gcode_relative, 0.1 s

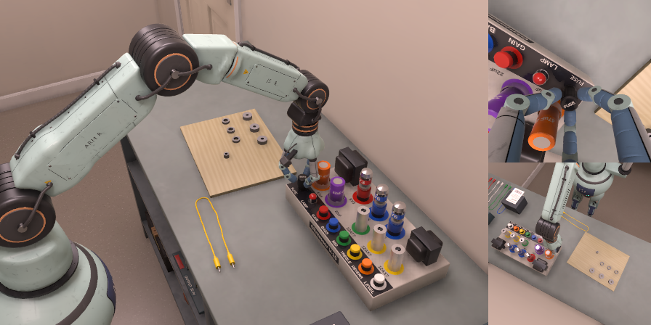R 606 -3 90, -1 -1 -100, 1 100 -1, 26, tips 0 -21 147, 18 10 146, -18 11 147. Base. Camera 84 -777 951, 32 68 -66, 89 -46 -4

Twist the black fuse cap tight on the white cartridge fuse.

G91 G1 X0.5 Y0.1 Z0.0 A0.0 B0.0 C10.5 S28.0
